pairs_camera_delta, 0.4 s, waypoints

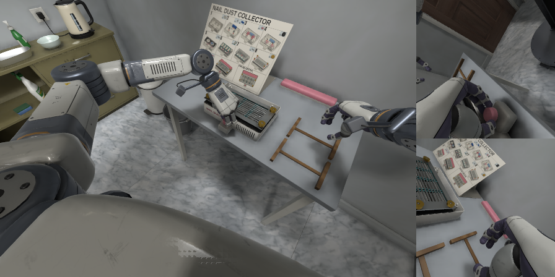R 359 -29 474, 2 41 91, 7 -91 41, 34, tips 15 22 124, 23 71 125, 6 72 125, -10 40 66, -22 39 59. L 69 -74 620, 23 42 88, -57 -67 47, 18, tips 15 -31 123, 24 -65 125, 6 -64 124, -10 -42 56, -22 -42 51. Base. Head 23 54. Camera 520, 0 -58 -81

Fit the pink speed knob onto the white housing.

R: thumb thumb_x=+0 thumb_y=+0 thumb_z=+0 index index_x=+0 index_y=+1 index_z=+0 middle middle_x=+0 middle_y=-1 middle_z=+0 ring ring_x=+0 ring_y=+0 ring_z=+0 little little_x=+0 little_y=+0 little_z=+0 | L: position x=-1 y=+3 z=+5 rotation rx=+0.5 ry=+0.4 rz=-0.3 grip=-15 thumb thumb_x=+1 thumb_y=-10 thumb_z=-3 index index_x=-1 index_y=+6 index_z=-2 middle middle_x=+0 middle_y=+4 middle_z=-1 ring ring_x=+0 ring_y=+1 ring_z=+1 little little_x=+0 little_y=+0 little_z=+0 | base forward=+0 left=+0 turn_left=+0.0
